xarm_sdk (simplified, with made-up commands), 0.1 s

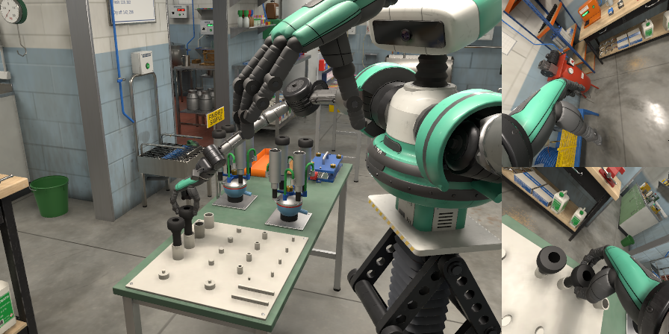R 546 -491 137, -1 -1 -100, 89 -45 -1, 45, tips 15 17 124, 25 77 125, 7 78 125, -10 40 63, -21 39 57. L 382 458 668, 0 1 -100, -100 0 0, 96, tips 15 12 123, 21 -106 124, 4 -106 125, -13 -107 122, -28 -104 102. Base. Camera 486 902 780, -11 -94 -34, -99 11 -1
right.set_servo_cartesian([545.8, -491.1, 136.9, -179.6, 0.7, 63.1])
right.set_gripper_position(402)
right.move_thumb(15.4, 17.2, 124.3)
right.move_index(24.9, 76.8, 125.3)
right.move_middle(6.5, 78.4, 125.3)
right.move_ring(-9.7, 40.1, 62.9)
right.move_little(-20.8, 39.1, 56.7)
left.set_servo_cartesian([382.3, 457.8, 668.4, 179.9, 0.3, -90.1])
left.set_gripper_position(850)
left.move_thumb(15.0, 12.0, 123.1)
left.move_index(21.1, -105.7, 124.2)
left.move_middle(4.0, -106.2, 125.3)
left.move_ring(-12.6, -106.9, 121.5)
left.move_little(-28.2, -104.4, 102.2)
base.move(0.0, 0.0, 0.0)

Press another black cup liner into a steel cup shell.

right.set_servo_cartesian([546.3, -491.6, 178.2, -179.6, 0.7, 63.1])
right.set_gripper_position(267)
right.move_thumb(21.2, 70.4, 99.4)
right.move_index(20.8, 47.1, 116.3)
right.move_middle(4.9, 49.2, 114.3)
right.move_ring(-9.8, 40.2, 60.6)
right.move_little(-20.0, 39.1, 54.2)
left.set_servo_cartesian([381.6, 458.0, 668.6, 179.9, 0.3, -90.1])
